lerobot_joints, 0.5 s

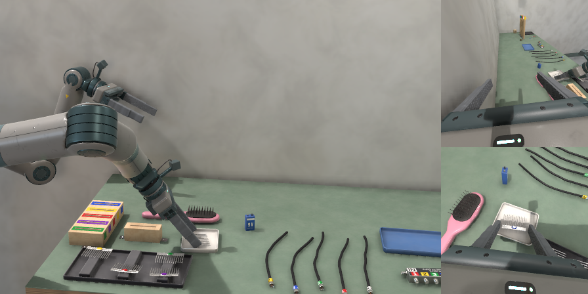R joints -54 124 30 120 -130 55 102, 629 -448 23, 53 -24 -81, -40 -92 0, 79. L joints 51 -2 -13 111 -141 94 2, 713 -31 255, 60 -69 -40, -71 -69 11, 128. Torso joints 604. Camera -179 -1740 807, 54 78 -33, 82 -57 1
{"right_j1.pos": -54.3, "right_j2.pos": 123.8, "right_j3.pos": 29.9, "right_j4.pos": 119.9, "right_j5.pos": -130.4, "right_j6.pos": 55.2, "right_j7.pos": 101.8, "right_grip.pos": 62, "left_j1.pos": 51.2, "left_j2.pos": -2.0, "left_j3.pos": -12.7, "left_j4.pos": 110.6, "left_j5.pos": -140.7, "left_j6.pos": 93.7, "left_j7.pos": 1.6, "left_grip.pos": 100, "t1.pos": 604.2}

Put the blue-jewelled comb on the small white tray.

{"right_j1.pos": -45.8, "right_j2.pos": 123.9, "right_j3.pos": 28.7, "right_j4.pos": 119.5, "right_j5.pos": -116.3, "right_j6.pos": 55.3, "right_j7.pos": 91.9, "right_grip.pos": 62, "left_j1.pos": 51.2, "left_j2.pos": -2.0, "left_j3.pos": -12.7, "left_j4.pos": 110.7, "left_j5.pos": -140.7, "left_j6.pos": 93.8, "left_j7.pos": 1.7, "left_grip.pos": 100, "t1.pos": 604.3}
